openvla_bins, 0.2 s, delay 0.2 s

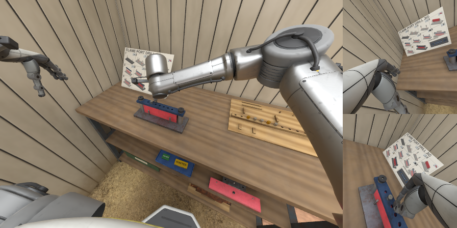R -86 -85 616, 0 72 70, -18 -68 71, 3, tips 16 36 134, 17 62 135, 7 49 68, -11 46 60. L -457 -116 445, 0 72 70, 12 69 -71, 104, tips 9 10 133, 25 -112 135, 6 -113 135, -11 -113 131. Base. Camera 510, 0 -72 -69

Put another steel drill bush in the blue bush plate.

128 131 131 128 127 129 0 128 128 128 128 128 128 128 128 128 128 128 128 128 128 128 128 128 128 255 128 128 128 128 128 128 128 128 128 128 128 128 128 128 128
